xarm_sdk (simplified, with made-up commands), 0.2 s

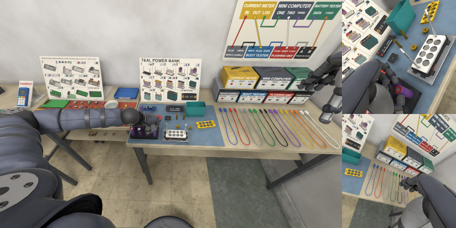R 444 -192 440, 0 0 -100, 100 0 0, 96, tips 15 -12 123, 21 106 124, 4 106 125, -13 107 122, -28 104 102. L 498 263 55, 0 0 -100, -98 22 0, 13, tips 17 -27 107, 17 -66 108, 6 -44 74, -10 -40 66, -22 -39 60. Base. Camera 126 28 621, 66 24 -71, 34 -94 0
right.set_servo_cartesian([444.4, -192.4, 439.9, -180.0, 0.0, 90.0])
right.set_gripper_position(850)
right.move_thumb(14.9, -12.0, 123.1)
right.move_index(21.1, 105.7, 124.2)
right.move_middle(3.9, 106.2, 125.3)
right.move_ring(-12.6, 106.7, 121.6)
right.move_little(-28.2, 104.4, 102.2)
left.set_servo_cartesian([498.0, 262.8, 55.5, -180.0, 0.1, -102.6])
left.set_gripper_position(115)
left.move_thumb(17.0, -27.1, 106.6)
left.move_index(17.3, -66.5, 107.6)
left.move_middle(6.3, -43.6, 73.9)
left.move_ring(-9.9, -40.2, 66.4)
left.move_little(-21.5, -39.3, 59.6)
base.move(0.0, 0.0, 0.0)

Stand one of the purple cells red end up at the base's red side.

right.set_servo_cartesian([444.5, -192.6, 439.8, -180.0, 0.0, 90.0])
left.set_servo_cartesian([498.1, 262.8, 55.3, -179.9, 0.1, -102.6])
left.set_gripper_position(85)
left.move_thumb(18.0, -31.1, 106.6)
left.move_index(18.3, -62.5, 107.6)
left.move_middle(6.2, -43.1, 73.7)
left.move_ring(-10.0, -40.2, 66.1)
left.move_little(-20.8, -38.8, 59.0)
base.move(0.1, 0.0, 0.0)
